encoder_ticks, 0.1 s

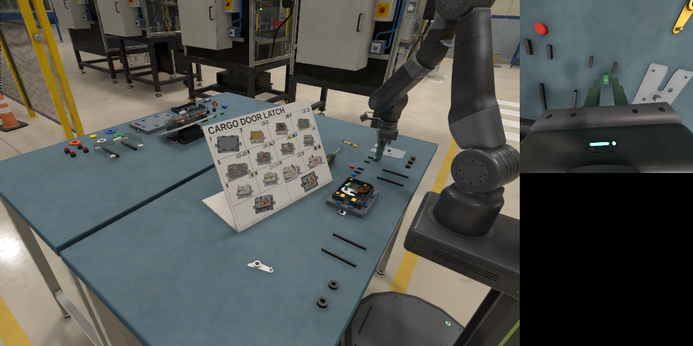R joints 26 34 108 0 37 -45, 374 -223 29, 0 0 -100, 33 -94 0, 22. Torso joints 487. Base. Camera 141 887 553, 51 -69 -52, -80 -60 2
2340,2440,3282,2051,2469,1533,22,487,0,0,2048

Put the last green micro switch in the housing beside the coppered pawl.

2342,2449,3286,2050,2456,1532,22,487,0,0,2048
